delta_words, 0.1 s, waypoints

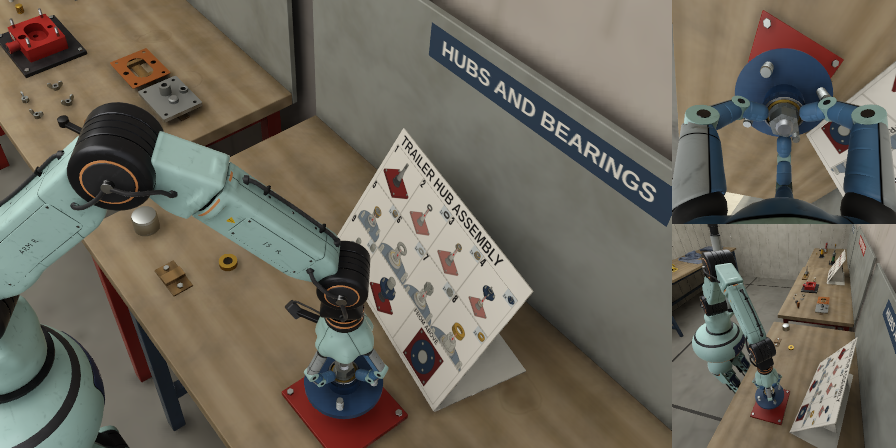R 7 1122 681, 1 100 0, 84 0 54, 39, tips 0 -27 133, 24 14 133, -24 14 132. Base. Camera 1242, -1 75 67, 100 1 0

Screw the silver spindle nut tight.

R away 1 ccw 42 open 1t500500500i501501500m499500500 B500500500
